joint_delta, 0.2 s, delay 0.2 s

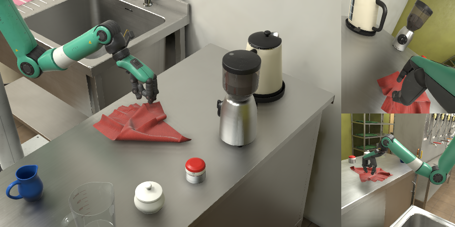R joints -24 14 110 -12 -88 16, 632 219 961, 1 0 -100, 100 8 1, 18, tips 22 30 153, 23 82 154, 9 54 92. Camera 1729 -768 2027, -55 56 -61, 73 68 -4

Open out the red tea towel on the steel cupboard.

R451523468381455669503t499499500i499504501m500500501
